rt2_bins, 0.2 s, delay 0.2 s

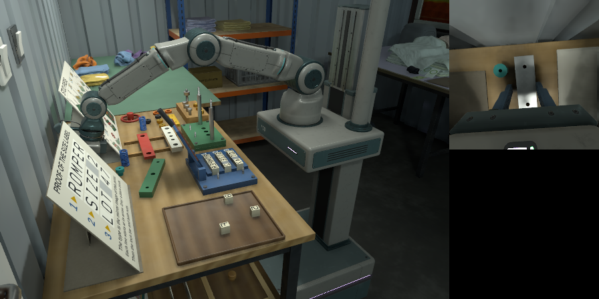R 800 -36 18, 25 -1 -97, -3 -100 0, 50. Base. Camera 760 982 569, -34 -82 -46, -92 39 -1

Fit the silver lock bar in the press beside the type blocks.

0 121 126 137 128 137 128 140 128 128 128
